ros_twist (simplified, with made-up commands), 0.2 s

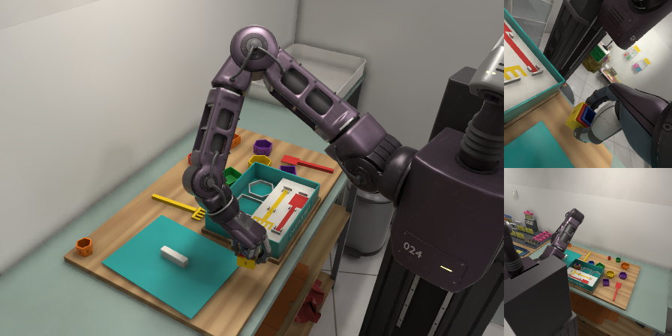R 258 -304 96, 1 0 -100, -44 90 0, 35, tips 13 15 104, 20 62 105, 6 62 106, -8 33 51, -18 33 46. Base. Camera 745 107 773, -62 -53 -58, -67 74 5

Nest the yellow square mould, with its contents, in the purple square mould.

twist: {linear: {x: -0.194, y: -0.094, z: 0.085}, angular: {x: 0.03, y: 0.02, z: 0.14}}
gripper: {position: 0.020}
thumb: {thumb_x: 0.000, thumb_y: 0.000, thumb_z: 0.000}
index: {index_x: 0.000, index_y: 0.000, index_z: 0.000}
middle: {middle_x: 0.000, middle_y: 0.000, middle_z: 0.000}
ring: {ring_x: 0.001, ring_y: 0.002, ring_z: -0.007}
little: {little_x: -0.001, little_y: 0.003, little_z: -0.005}
cmd_vel: {linear: {x: 0.000, y: 0.000}, angular: {z: 0.00}}
